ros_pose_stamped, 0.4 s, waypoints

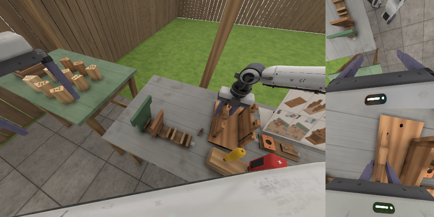R 430 -375 80, 0 0 -100, -54 -84 0, 44. L 370 265 328, 0 0 -100, -78 62 0, 128. Base. Head -9 52. Camera 145 -11 564, 61 -9 -78, -15 -99 0
right_pose: {position: {x: 0.4300, y: -0.3754, z: 0.0798}, orientation: {x: -0.960, y: 0.281, z: -0.001, w: 0.001}}
right_gripper: {position: 0.0436}
left_pose: {position: {x: 0.3698, y: 0.2649, z: 0.3282}, orientation: {x: 0.435, y: -0.900, z: -0.001, w: 0.001}}
left_gripper: {position: 0.1280}
base: {forward: 0.0000, left: 0.0000, turn_left: 0.000}
head: {pan: -0.152, tilt: 0.902}

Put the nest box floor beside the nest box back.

right_pose: {position: {x: 0.4307, y: -0.3661, z: 0.1795}, orientation: {x: -0.960, y: 0.280, z: -0.002, w: 0.002}}
base: {forward: 0.0000, left: -0.0001, turn_left: 0.000}
